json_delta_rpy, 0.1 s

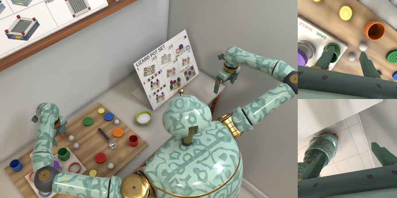R 305 -458 185, -1 0 -100, 0 -100 0, 110. L 565 358 99, 0 0 -100, 47 -88 0, 61. Base. Camera -231 405 1199, 52 -37 -77, -58 -81 0

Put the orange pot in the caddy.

{"left": {"position": {"x": 20.9, "y": -7.0, "z": -2.0}, "rotation": {"roll": -0.2, "pitch": 0.3, "yaw": 0.3}}}
